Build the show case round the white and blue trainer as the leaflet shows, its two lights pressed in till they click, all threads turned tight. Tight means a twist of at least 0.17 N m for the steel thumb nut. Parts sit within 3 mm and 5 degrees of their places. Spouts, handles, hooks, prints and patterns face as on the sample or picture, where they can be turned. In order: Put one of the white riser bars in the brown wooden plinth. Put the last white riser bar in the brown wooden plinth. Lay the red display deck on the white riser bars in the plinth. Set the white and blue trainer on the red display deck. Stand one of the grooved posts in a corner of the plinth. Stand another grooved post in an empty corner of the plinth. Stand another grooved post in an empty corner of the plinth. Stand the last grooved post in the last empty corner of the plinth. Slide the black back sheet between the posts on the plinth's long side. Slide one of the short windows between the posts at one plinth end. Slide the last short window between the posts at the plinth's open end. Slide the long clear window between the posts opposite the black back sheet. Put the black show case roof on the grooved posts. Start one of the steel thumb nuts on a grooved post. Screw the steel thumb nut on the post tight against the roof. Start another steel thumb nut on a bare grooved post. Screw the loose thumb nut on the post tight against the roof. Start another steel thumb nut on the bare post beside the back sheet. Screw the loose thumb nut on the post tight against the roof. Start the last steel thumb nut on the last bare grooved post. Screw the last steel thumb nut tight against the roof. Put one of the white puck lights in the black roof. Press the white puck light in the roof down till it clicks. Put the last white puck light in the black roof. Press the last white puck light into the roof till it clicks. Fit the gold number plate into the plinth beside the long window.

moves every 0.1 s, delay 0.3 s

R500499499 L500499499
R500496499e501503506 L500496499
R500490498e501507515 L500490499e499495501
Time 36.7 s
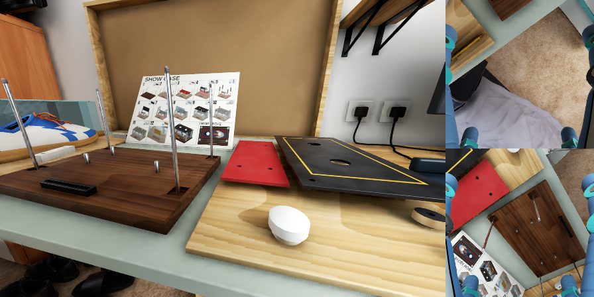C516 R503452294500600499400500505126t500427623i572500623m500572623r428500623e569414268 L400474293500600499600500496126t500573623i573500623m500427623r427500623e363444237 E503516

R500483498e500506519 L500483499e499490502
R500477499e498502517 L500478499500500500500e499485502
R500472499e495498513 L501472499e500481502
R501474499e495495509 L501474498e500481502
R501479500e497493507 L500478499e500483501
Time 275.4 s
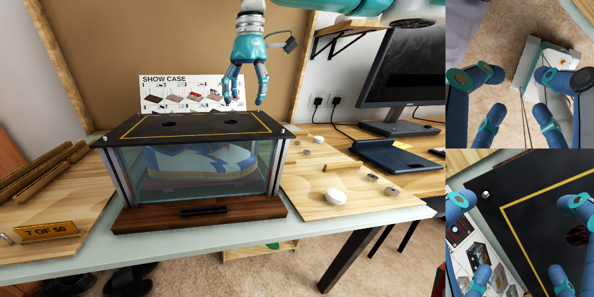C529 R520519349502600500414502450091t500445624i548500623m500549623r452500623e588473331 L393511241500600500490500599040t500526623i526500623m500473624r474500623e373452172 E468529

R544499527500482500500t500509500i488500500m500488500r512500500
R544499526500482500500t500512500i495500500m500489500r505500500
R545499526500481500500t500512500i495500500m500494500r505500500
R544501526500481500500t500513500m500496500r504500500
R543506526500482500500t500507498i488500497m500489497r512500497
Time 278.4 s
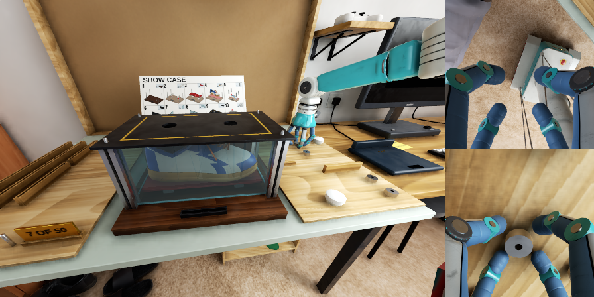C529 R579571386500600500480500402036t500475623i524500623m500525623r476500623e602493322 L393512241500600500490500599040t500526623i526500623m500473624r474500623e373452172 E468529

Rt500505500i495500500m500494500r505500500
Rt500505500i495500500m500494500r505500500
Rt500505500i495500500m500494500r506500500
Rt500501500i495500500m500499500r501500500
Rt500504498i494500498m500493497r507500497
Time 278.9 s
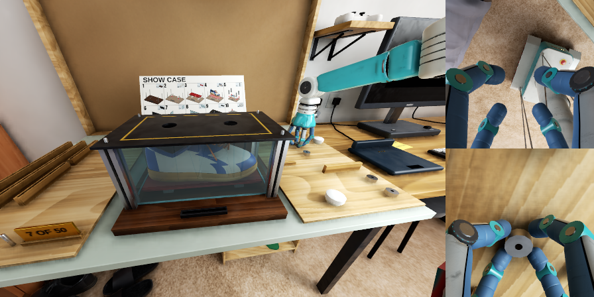C529 R579571386500600500480500402025t500481623i519500623m500519624r481500623e602493322 L393512241500600500490500599040t500526623i526500623m500473624r474500623e373452172 E468529

Rt500512494i484500491m500482490r518500491
Rt500519489i475500483m500473482r526500483
Rt500515492i480500488m500478487r521500487
Ri481500489m500479488r521500488
hold
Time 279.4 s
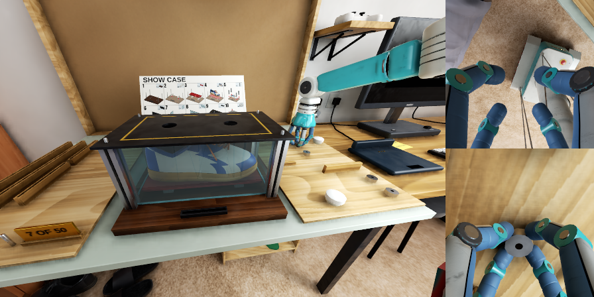C529 R579571386500600500480500402019t500484623i515500623m500516624r483500624e602493322 L393512241500600500490500599040t500526623i526500623m500473624r474500623e373452172 E468529

hold
hold
hold
R500499500
hold
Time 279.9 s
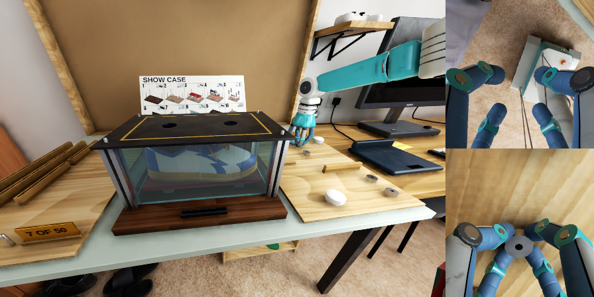C529 R579571386500600500480500402018t500484623i515500623m500515623r484500623e602493322 L393512241500600500490500599040t500526623i526500623m500473624r474500623e373452172 E468529

hold
hold
R500488499500498500500
R500475499500496500500
R501464500501493500500
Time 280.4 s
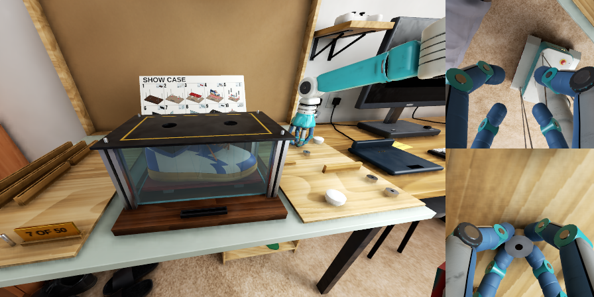C529 R579571387500600500480500402018t500484623i515500623m500515623r484500623e602493322 L393512241500600500490500599040t500526623i526500623m500473624r474500623e373452172 E468529

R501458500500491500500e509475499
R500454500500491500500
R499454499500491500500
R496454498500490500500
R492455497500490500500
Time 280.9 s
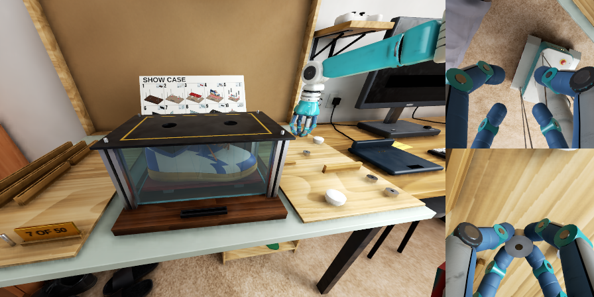C529 R579557387500600500490500401018t500484623i515500623m500515623r484500623e606485322 L393512241500600500490500599040t500526623i526500623m500473624r474500623e373452172 E468529

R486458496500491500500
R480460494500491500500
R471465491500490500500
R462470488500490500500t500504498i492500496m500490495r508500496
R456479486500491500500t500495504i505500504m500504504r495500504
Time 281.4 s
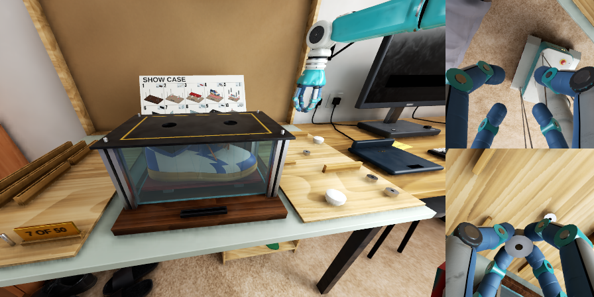C529 R575533385500600500508500400018t500484623i515500623m500515623r484500623e608474321 L393511241500600500490500599040t500526623i526500623m500473624r474500623e373452172 E468529

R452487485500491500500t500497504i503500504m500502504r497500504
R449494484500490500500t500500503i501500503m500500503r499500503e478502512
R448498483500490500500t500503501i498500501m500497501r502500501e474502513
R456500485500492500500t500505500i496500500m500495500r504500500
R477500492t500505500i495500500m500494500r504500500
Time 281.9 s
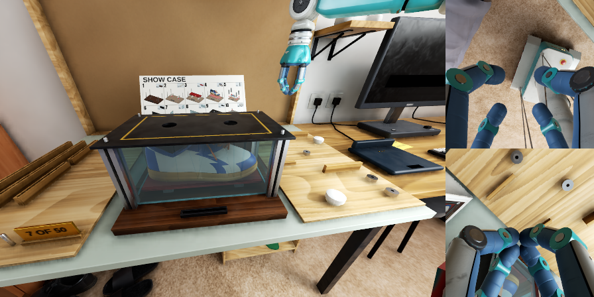C529 R554520379500600501526501403006t500489622i510500622m500509622r490500622e602471325 L393511241500600500490500599040t500526623i526500623m500473624r474500623e373452172 E468529

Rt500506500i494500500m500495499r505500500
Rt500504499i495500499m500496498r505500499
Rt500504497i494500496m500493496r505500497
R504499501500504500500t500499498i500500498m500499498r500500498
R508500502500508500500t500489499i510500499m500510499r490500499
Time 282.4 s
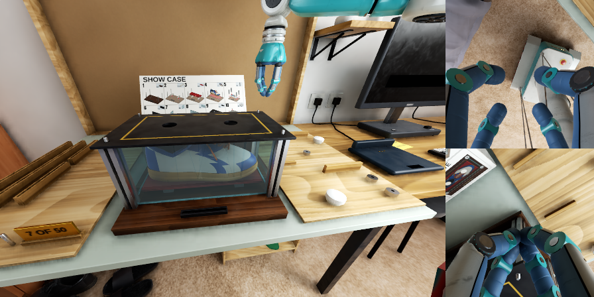C529 R537520373501600501537500407001t500493625i508500625m500507625r492500624e593472329 L393511241500600500490500599040t500526623i526500623m500473624r474500623e373452172 E468529

R513500503500511500500t500483499i516500499m500517499r484500499
R515500505500514500500m500516500
R515501505500515500500i510500500m500511500r490500500
R515501505500515500500t500497500
R515501505500515500500
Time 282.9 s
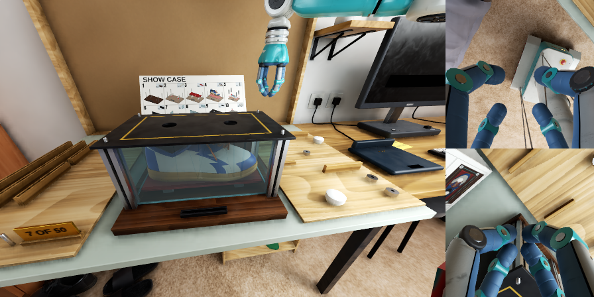C529 R540520374501600501527500404017t500484624i515500623m500514623r485500623e595472328 L393511241500600500490500599040t500526623i526500623m500473624r474500623e373452172 E468529

R515501504500515500500
R515501504500515500500
R515500505500515500500
R515501505500515500500
R514501504501515500500
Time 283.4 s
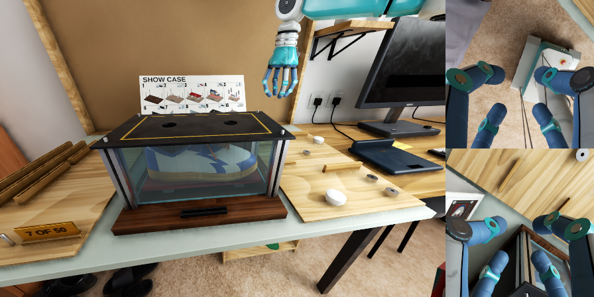C529 R548521377501600500498500400036t500476623i525500623m500524623r475500623e598472326 L393511241500600500490500599040t500526623i526500623m500473624r474500623e373452172 E468529

R514500504501515500500
R514500505500515500500
R515501505500515501500
R514501504500514500500
R515501504500515500500
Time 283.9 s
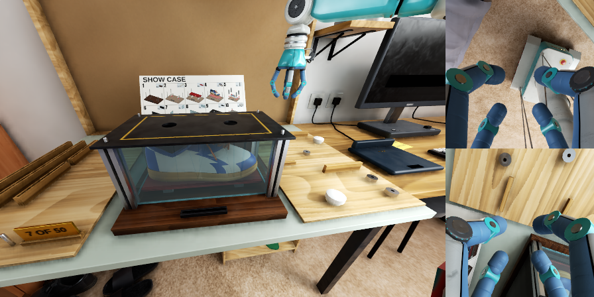C529 R556522380501600501469501405036t500475623i525500623m500525623r475500623e602472325 L393511241500600500490500599040t500526623i526500623m500473624r474500623e373452172 E468529

R514501505500515500500
R514501505500515500500
R515501505500515500500
R515500505500515500500
R515500504500515500500e504497499
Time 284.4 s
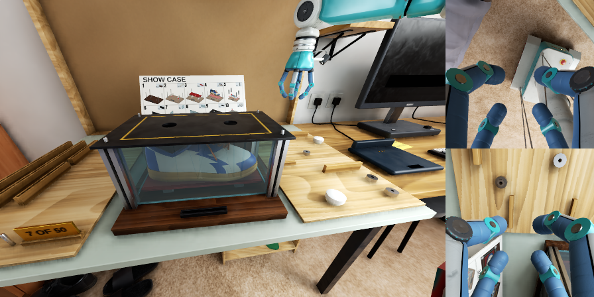C529 R563524383500600500444500417036t500475623i525500623m500525623r475500623e604472324 L393511241500600500490500599040t500526623i526500623m500473624r474500623e373452172 E468529

R515501504500515500500e503497498
R514501505500513500500e502500499
R512501504500511500500e502501499
R509500502500508500500e502500498
R505499501500505500500
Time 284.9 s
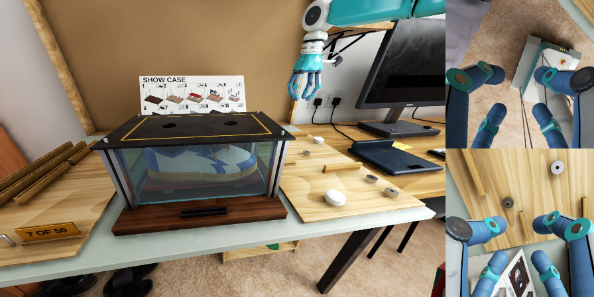C529 R572525386500600500422500437036t500475623i525500623m500525623r475500623e605472323 L393512241500600500490500599040t500526623i526500623m500473624r474500623e373452172 E468529

R502499500
hold
hold
Rt500497501i504500501m500503501r496500501
Rt500486504i515500503m500514503r484500503
